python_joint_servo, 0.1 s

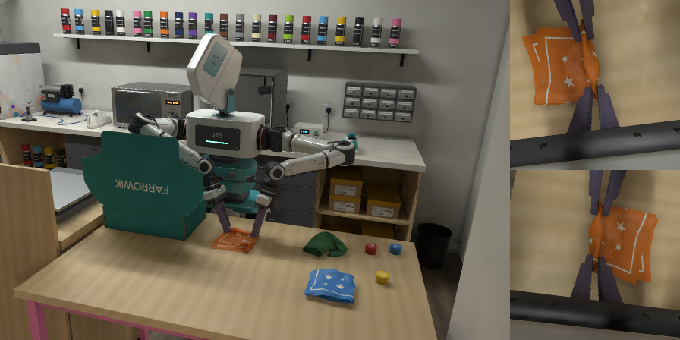R joints 105 3 -115 103 -95 40 11, 383 139 20, 13 41 -90, 99 2 16, 11. L joints 91 74 -102 130 -97 67 -34, 377 247 17, 16 -21 -96, -99 -2 -16, 11. Torso joints 329. Base. Camera 1747 619 747, -91 -25 -32, -28 96 4
right.servo_j([1.833, 0.044, -2.015, 1.802, -1.653, 0.701, 0.194])
right.gripper.move(0.011)
left.servo_j([1.590, 1.300, -1.773, 2.263, -1.701, 1.161, -0.597])
left.gripper.move(0.011)
torso.move(0.329)
base.move(0.000, 0.000, 0.000)

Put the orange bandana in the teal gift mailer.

right.servo_j([1.832, 0.038, -2.025, 1.793, -1.670, 0.701, 0.198])
right.gripper.move(0.006)
left.servo_j([1.585, 1.303, -1.774, 2.265, -1.725, 1.148, -0.594])
left.gripper.move(0.005)
